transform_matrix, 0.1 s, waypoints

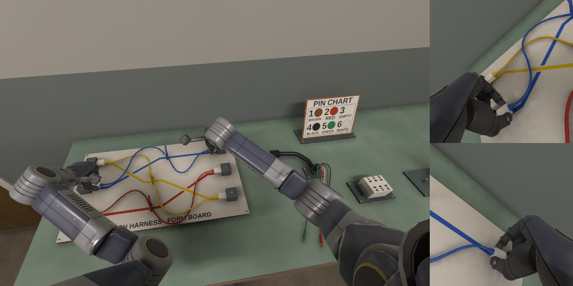R 605 -74 39, 2 -3 -100, 100 2 2, 4, tips 18 33 124, 19 59 126, 6 45 63, -10 43 56, -22 42 51. L 507 333 40, 2 3 -100, -100 3 -2, 3, tips 18 -34 124, 16 -60 125, 7 -45 63, -10 -43 56, -22 -41 51. Base. Head -9 49. Camera 111 -13 641, 65 -10 -75, -15 -99 0
right matrix: -0.024 0.999 0.021 0.605 0.999 0.025 -0.025 -0.074 -0.026 0.020 -0.999 0.039; gripper: 0.004; thumb: 0.018 0.033 0.124; index: 0.019 0.059 0.126; middle: 0.006 0.045 0.063; ring: -0.010 0.043 0.056; little: -0.022 0.042 0.051
left matrix: -0.032 -0.999 0.017 0.507 -0.999 0.033 0.028 0.333 -0.028 -0.016 -0.999 0.040; gripper: 0.003; thumb: 0.018 -0.034 0.124; index: 0.016 -0.060 0.125; middle: 0.007 -0.045 0.063; ring: -0.010 -0.043 0.056; little: -0.022 -0.041 0.051
base: 0.000 0.000 0.000
head: -0.152 0.850

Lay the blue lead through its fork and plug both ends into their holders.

right matrix: -0.011 1.000 0.015 0.602 0.999 0.012 -0.031 -0.092 -0.031 0.014 -0.999 0.035; gripper: 0.000; thumb: 0.022 0.071 0.104; index: 0.024 0.021 0.104; little: -0.021 0.041 0.051
left matrix: -0.018 -1.000 0.013 0.502 -0.999 0.019 0.028 0.352 -0.028 -0.012 -1.000 0.036; gripper: 0.000; thumb: 0.019 -0.070 0.105; index: 0.024 -0.022 0.104; middle: 0.006 -0.045 0.063; ring: -0.010 -0.043 0.055; little: -0.022 -0.041 0.052
head: -0.154 0.849
